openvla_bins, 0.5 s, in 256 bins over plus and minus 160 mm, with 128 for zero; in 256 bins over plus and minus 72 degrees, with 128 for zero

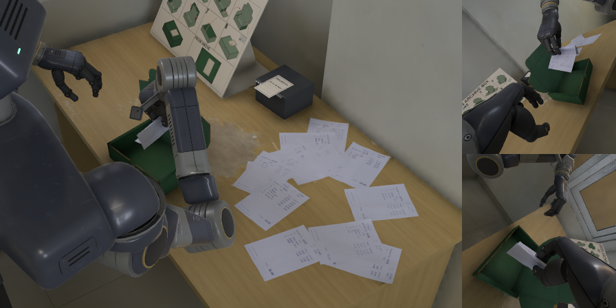R -153 -74 1426, 21 60 77, -70 -46 54, 0, tips 17 43 122, 23 57 125, 6 55 123, -10 43 56, -22 42 51. L -363 -150 1546, 31 70 64, -95 26 18, 40, tips 15 -19 124, 24 -74 126, 6 -74 125, -10 -40 66, -21 -39 60. Base. Camera 1060, 0 -74 -67

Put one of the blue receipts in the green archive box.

123 182 202 128 127 126 0 128 128 128 128 128 128 128 128 128 128 128 128 128 128 128 128 128 128 128 128 128 108 128 128 128 128 128 128 128 128 128 128 128 128 128 128 128 128 128 128
